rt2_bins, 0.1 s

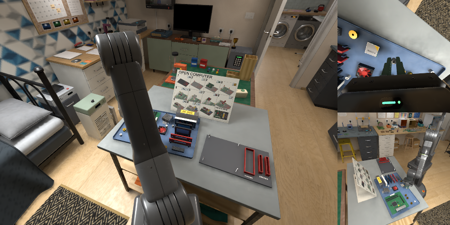R 506 126 55, 0 0 -100, -21 98 0, 12. Base. Camera -83 -1 744, 76 -2 -65, -3 -100 0

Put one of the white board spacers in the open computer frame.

0 120 111 132 128 128 128 254 128 128 128
